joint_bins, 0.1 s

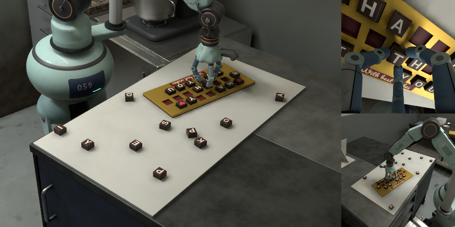R joints -36 35 98 -3 44 122, 423 314 967, 0 1 -100, 11 -99 -1, 30, tips 0 -23 146, 20 11 146, -20 12 146. Torso joints 322. Base. Camera 1744 -713 1962, -69 46 -56, 54 84 3

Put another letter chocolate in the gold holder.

128 129 128 128 127 128 28 128 128 128 128 128 128 128 128 128 128 128 128 128
